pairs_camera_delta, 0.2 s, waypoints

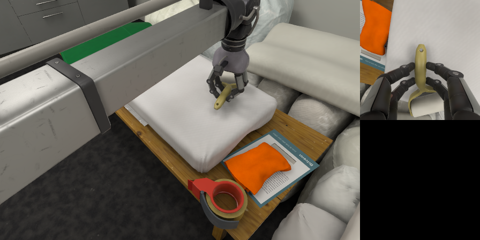R 139 -83 656, 3 70 72, -86 -35 38, 19, tips 18 -16 146, 18 19 146, -18 18 146, -18 -16 146. Camera 564, -3 -70 -72

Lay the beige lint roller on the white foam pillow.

position x=-40 y=-14 z=+16 rotation rx=+0.2 ry=-0.1 rz=+0.1 grip=-15 thumb thumb_x=+0 thumb_y=+11 thumb_z=-4 index index_x=+0 index_y=-18 index_z=-7 middle middle_x=+0 middle_y=-16 middle_z=-6 ring ring_x=+0 ring_y=+17 ring_z=-7
